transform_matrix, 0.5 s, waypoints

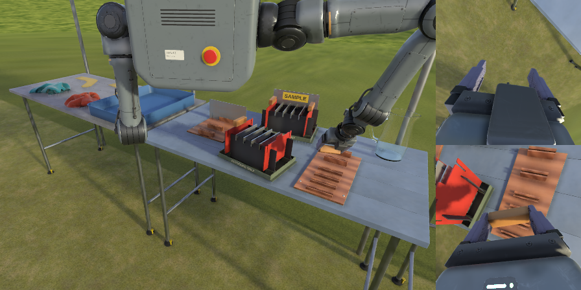R 224 -472 1072, 60 11 -79, 7 -99 -9, 81. L 321 418 1027, 0 0 -100, 0 -100 0, 94. Base. Camera -778 -194 1592, 87 15 -48, 17 -98 0
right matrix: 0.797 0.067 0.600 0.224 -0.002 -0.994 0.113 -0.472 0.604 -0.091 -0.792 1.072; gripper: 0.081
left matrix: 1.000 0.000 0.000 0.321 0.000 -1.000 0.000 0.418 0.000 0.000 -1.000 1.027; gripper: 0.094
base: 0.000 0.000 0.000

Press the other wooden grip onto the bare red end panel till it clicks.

right matrix: 0.485 0.522 0.702 0.271 0.285 -0.853 0.437 -0.380 0.827 -0.012 -0.563 1.098; gripper: 0.071
